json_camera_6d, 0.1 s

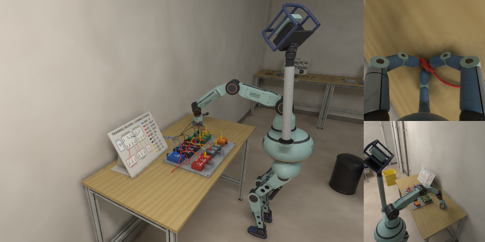R 156 29 2064, 16 55 82, -23 83 -52, 22, tips 0 -19 133, 17 9 133, -16 9 132. Base. Camera 1661, 0 -92 -39
{"arm": {"position": [0.156, 0.029, 2.064], "rotation": [0.961, 0.105, -0.255, -0.227, 0.826, -0.516], "gripper": 0.022, "thumb": [0.000, -0.019, 0.133], "index": [0.017, 0.009, 0.133], "middle": [-0.016, 0.009, 0.132]}, "base": [0.000, 0.000, 0.000]}

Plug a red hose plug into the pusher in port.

{"arm": {"position": [0.156, 0.030, 2.065], "rotation": [0.961, 0.104, -0.256, -0.227, 0.827, -0.515], "gripper": 0.016, "thumb": [0.000, -0.014, 0.132], "index": [0.012, 0.007, 0.133], "middle": [-0.012, 0.007, 0.132]}, "base": [0.000, 0.000, 0.000]}
